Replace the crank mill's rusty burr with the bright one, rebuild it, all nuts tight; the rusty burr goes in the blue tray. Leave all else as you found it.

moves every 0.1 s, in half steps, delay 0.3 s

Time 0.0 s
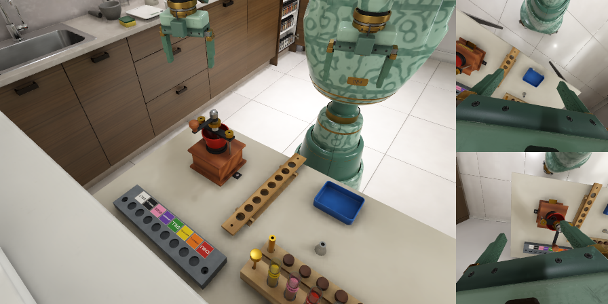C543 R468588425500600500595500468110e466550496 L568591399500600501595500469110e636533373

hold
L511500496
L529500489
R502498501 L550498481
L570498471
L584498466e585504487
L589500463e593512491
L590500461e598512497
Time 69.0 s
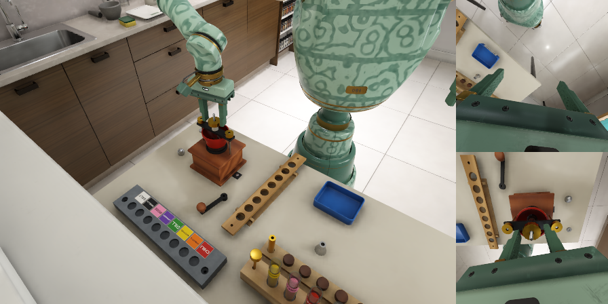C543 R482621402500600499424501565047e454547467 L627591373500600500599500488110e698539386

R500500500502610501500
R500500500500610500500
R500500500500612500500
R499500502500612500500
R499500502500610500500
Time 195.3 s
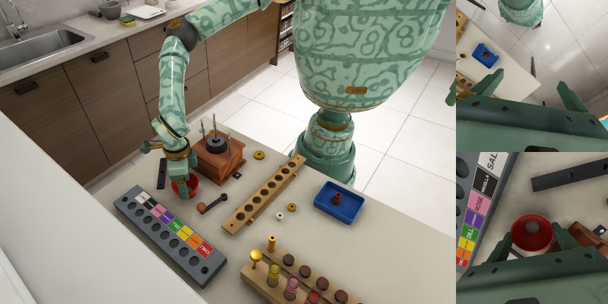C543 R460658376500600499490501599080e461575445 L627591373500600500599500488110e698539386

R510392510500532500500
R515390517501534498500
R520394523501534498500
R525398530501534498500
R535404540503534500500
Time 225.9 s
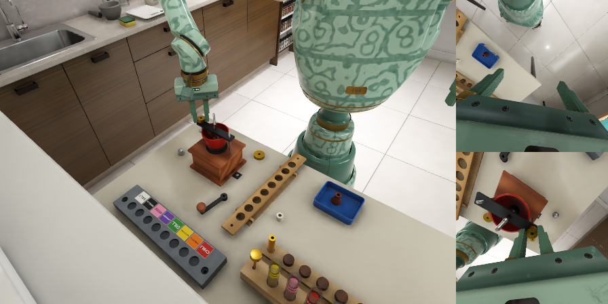C543 R472626411501600500400501490023e455536473 L627591373500600500599500488110e698539386

R502502501500606500500e499504504
R502502501500612500500
R502502501500610500500
R502504501501610498500
R502504501501610498500
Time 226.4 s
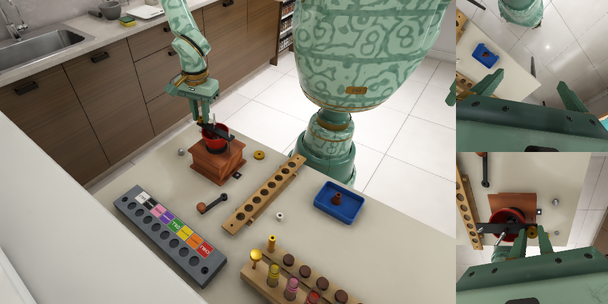C543 R472626411500600499415501553023e455536473 L627591373500600500599500488110e698539386

R502506501501612498500
R502506501500610500500
R500506500500612500500
R500506500501610498500
R500506500501610498500
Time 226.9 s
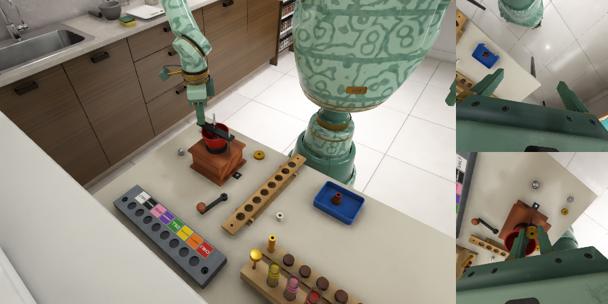C543 R472626411499600499503501600023e455536473 L627591373500600500599500488110e698539386

R500506500500610500500e498508499
R502506501500612500500
R500506500500612500500
R500506500500610500500
R500506500500610500500
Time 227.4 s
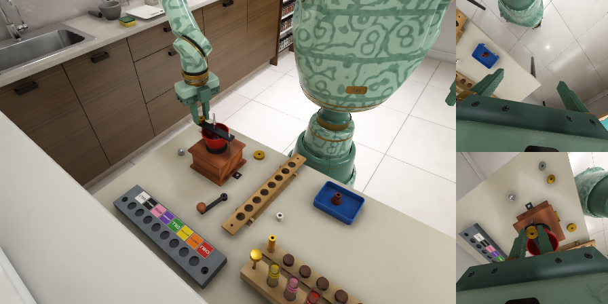C543 R472626411499600500593501538023e455536472 L627591373500600500599500488110e698539386

R500506500500610500500
R500506500500610500500
R502506501500612500500e499506502
R502506501500612500500
R502506501500612500500
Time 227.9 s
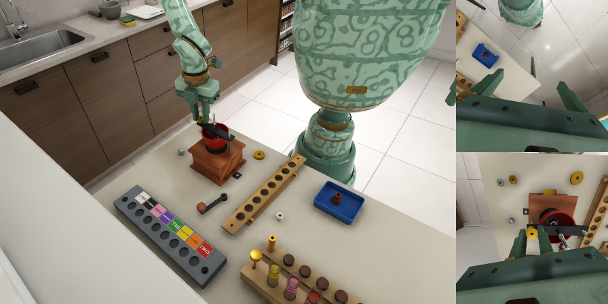C543 R472626411499600501586501449023e455535471 L627591373500600500599500488110e698539386

R502506501500610500500
R502506501500602500500
R502506501501564498500
R502504501501524498500
hold
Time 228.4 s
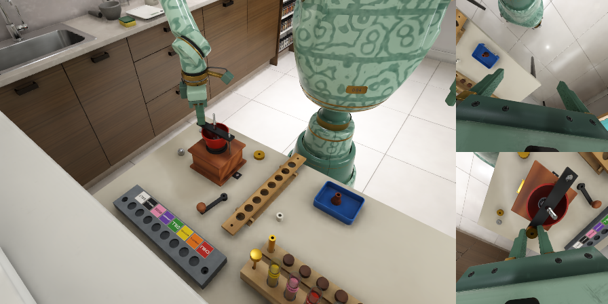C543 R472626411500600501490501401023e455534471 L627591373500600500599500488110e698539386

R502504501500500500500
hold
hold
R502504501500498500512
hold
hold
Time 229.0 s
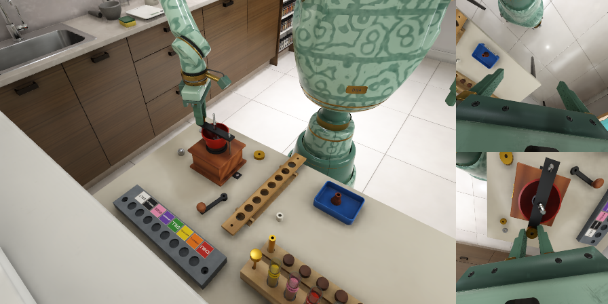C543 R472626411500600501479501402023e455534471 L627591373500600500599500488110e698538386

R500500500
R500500500500492500500
R500500500500458500500
R500498500500420500500
R500498500500402500500
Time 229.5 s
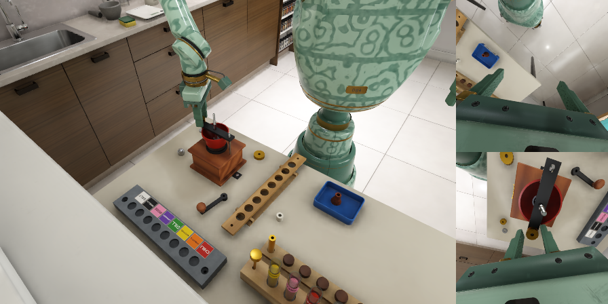C543 R472627411500600501482501402035e455535471 L627591373500600500599500488110e698538386

R500498500500398500500
R499500502500396500500
R499500502500396500500
R500498500500398500500
R500498500500400500500
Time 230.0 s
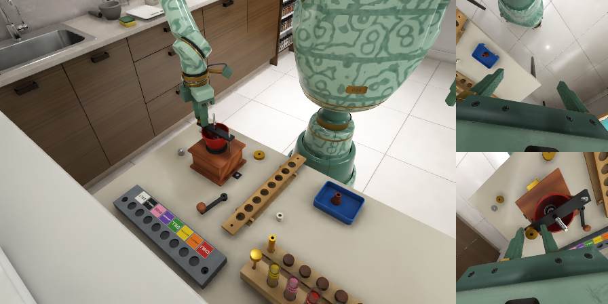C543 R472627411500600501564501423035e455535471 L627591373500600500599500488110e698538386

R502498501500398500500
R502498501500398500500e500506507
R499500502500398500500
R500500500500398500500
R500498500500396500500
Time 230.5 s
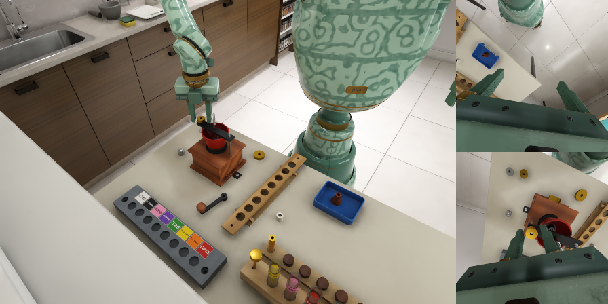C543 R472626411499600501600501499035e455535471 L627591373500600500599500488110e698538386

R500498500500398500500
R499498502500398500500
R499500502500400500500
R500500500500400500500
R500498500498398499500
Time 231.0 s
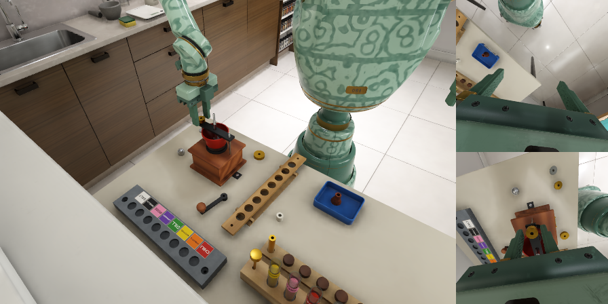C543 R472626411499600500557501582035e455536472 L627591373500600500599500488110e698539386

R502498501498398499500
R502498501499398502500
R500498500499396502500
R500498500500398500500
R500500500500398500500
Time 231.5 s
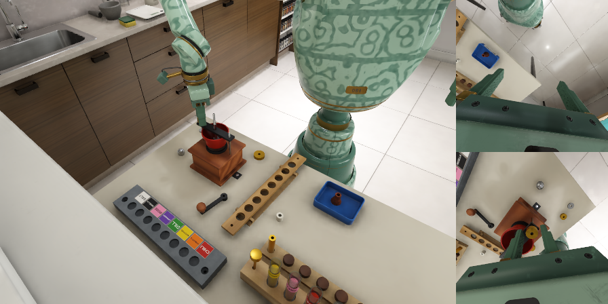C543 R472626411500600499457501590035e455536473 L627591373500600500599500488110e698539386

R500500500500398500500
R502498501500396500500
R502498501498404499465
R502500501498440499500
hold
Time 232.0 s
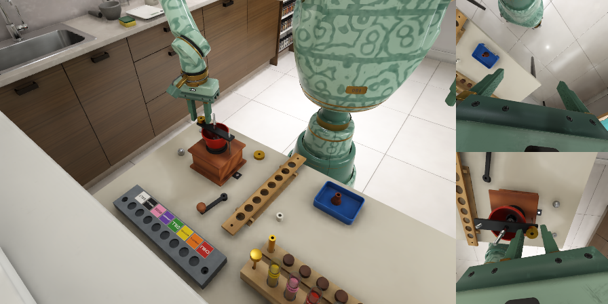C543 R472626411500600500401501516035e455536473 L627591373500600500599500488110e698539386

R502500501500498500500
R502500501500508500500
R502500501500546500500e499508504
R502500501500588500500
R500502500500608500500
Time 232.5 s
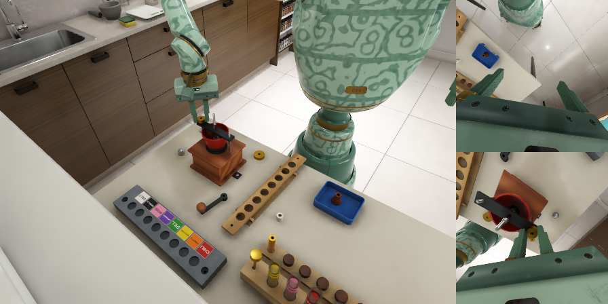C543 R472626411501600499401501490023e455536473 L627591373500600500599500488110e698539386

R500502500500610500500
R500504500501612498500
R500504500501612498500
R500506500500612500500
R500506500500610500500
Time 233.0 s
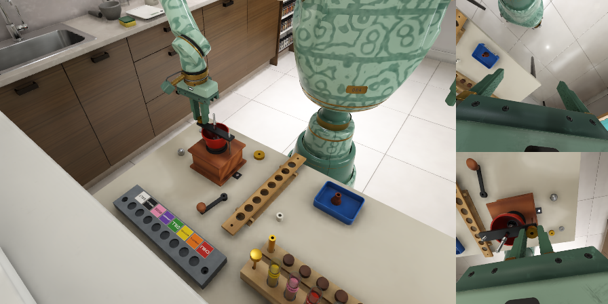C543 R472626411500600499434501575023e455536473 L627591373500600500599500488110e698538386

R500506500501610498500
R500506500501612498500
R500506500500612500500
R500506500500612500500
R500506500500610500500
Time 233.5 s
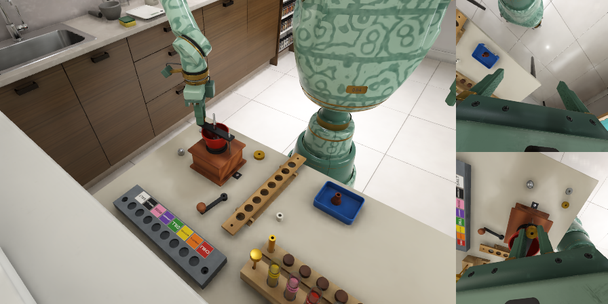C543 R472626411499600499522501597023e455536473 L627591373500600500599500488110e698538386

R500506500501610498500
R500506500501612498500e498508499
R502506501500612500500
R502506501500610500500
R502506501500612500500
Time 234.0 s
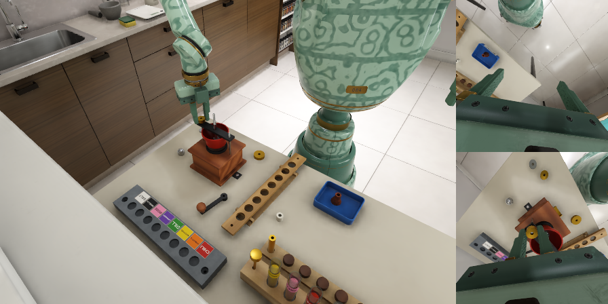C543 R472626411499600500596501529023e455535472 L627591373500600500599500488110e698538386

R502506501501612498500
R502506501501610498500
R502506501500610500500e500506500
R502506501500610500500
R502506501501612498500
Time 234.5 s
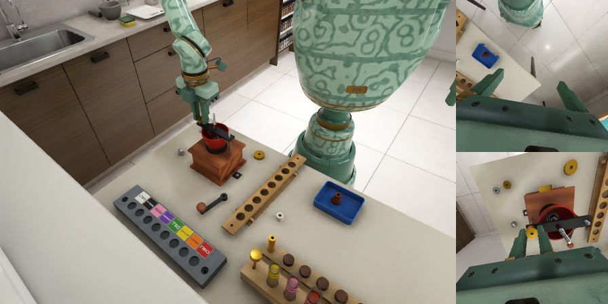C543 R472626411500600501573501432023e455535472 L627591373500600500599500488110e698538386

R502506501501604498500
R502506501500566500500
hold
hold
hold
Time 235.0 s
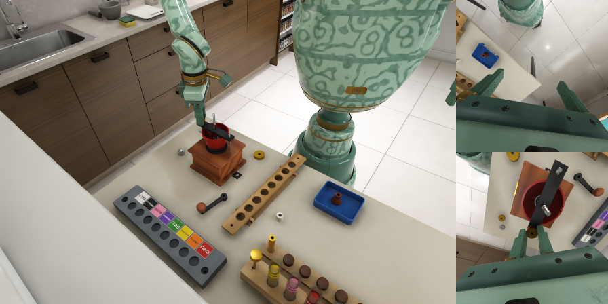C543 R472626411500600501485501401023e455535471 L627591373500600500599500488110e698539386

R502506501501500498512
hold
R500502500
hold
R500498500497476500500
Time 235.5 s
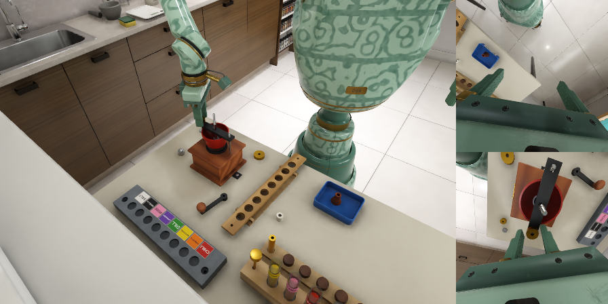C543 R472627411501600501481501402035e455535471 L627591373500600501599500488110e698539386

R500498500497432500500
R500498500500400500500
R500498500500390500500
R500498500500390500500
R499498502500390500500
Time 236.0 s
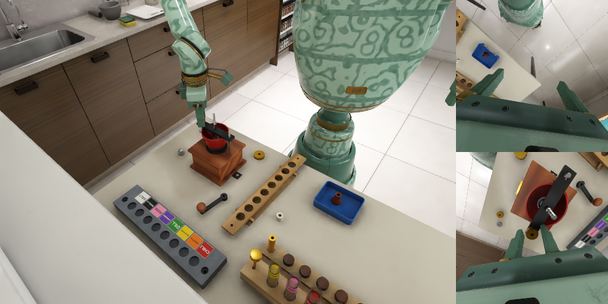C543 R472627411500600500515500401035e455535471 L627591373500600500599500488110e698539386

R499500502500390500500
R500500500499392502500
R502498501500390500500
R500498500500388500500e499506504
R499500502500390500500
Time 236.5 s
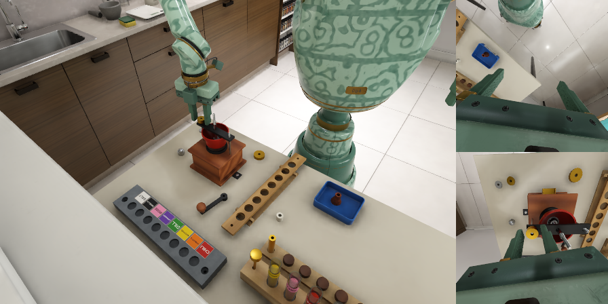C543 R472627411499600501596501472035e455535472 L627591373500600500599500488110e698539386

R499500502499390502500
R500498500500390500500
R500498500500390500500
R500500500500390500500
R502498501500390500500
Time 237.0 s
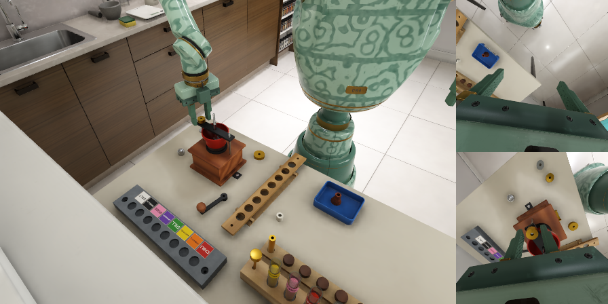C543 R472627411499600500579501562035e455536472 L627591373500600500599500488110e698539386

R502498501500390500500
R500498500498390499500
R500498500498390499500
R500498500499388502500
R500500500499390502500
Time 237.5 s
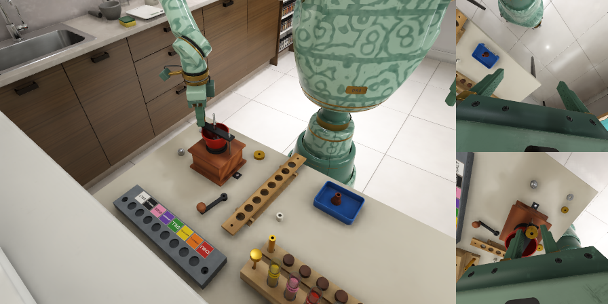C543 R472626411500600500477500597035e455536473 L627591373500600500599500488110e698539386

R502500501500392500500
R502498501500390500500e499506504
R499498502498390499500
R499498502498414499465
R502500501500458500500
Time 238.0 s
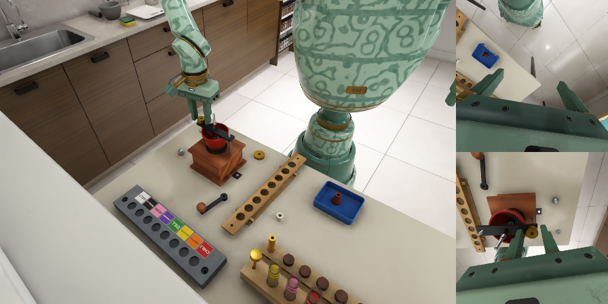C543 R472626411500600500404500529035e455536473 L627591373500600500599500488110e698538386

hold
hold
R500500500500524500500
R500502500500566500500
R500502500500594500500
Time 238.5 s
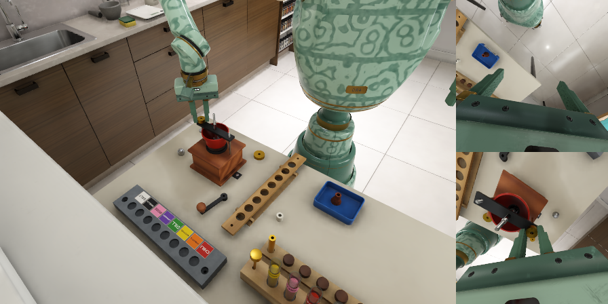C543 R472626411501600500400501490023e455537473 L627591373500600500599500488110e698538386

R500504500500604500500
R500504500500606500500
R500506500500604500500
R500506500501604498500
R500506500501606498500e499510502
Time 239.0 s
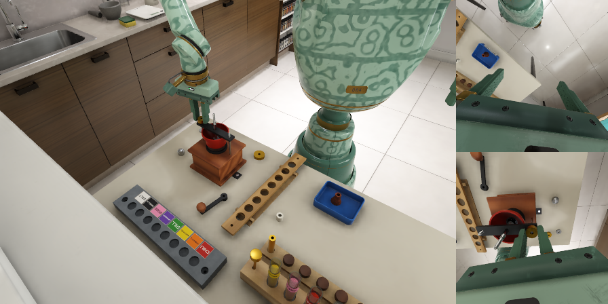C543 R472626411500600499425501566023e455536473 L627591373500600500599500488110e698538386

R500506500500606500500
R500506500500604500500
R499506502501606498500
R499506502501606498500
R499506502500606500500
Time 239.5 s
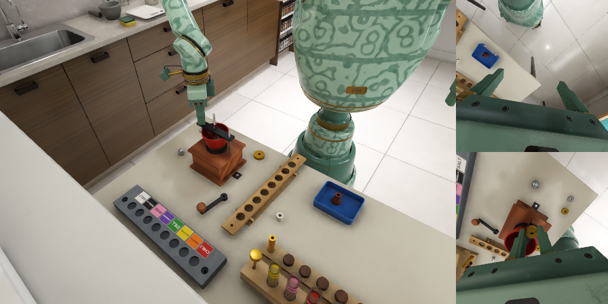C543 R472626411499600499513501599023e455536473 L627591373500600500599500488110e698539386

R499506502500604500500
R499506502501604498500
R499506502501606498500
R499506502500606500500
R500506503500606500500
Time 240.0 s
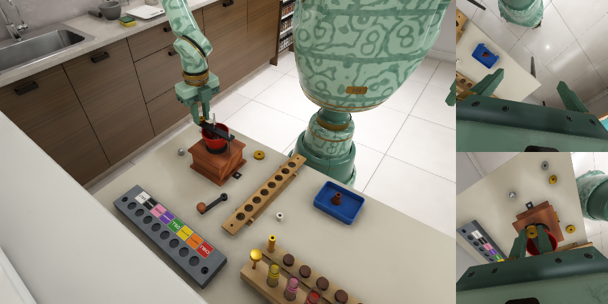C543 R472626411499600500585501553023e455536472 L627591373500600500599500488110e698539386

R500506503501606498500e500510497
R500506503501606498500
R500506503500582500500
R502506501500540500500
hold
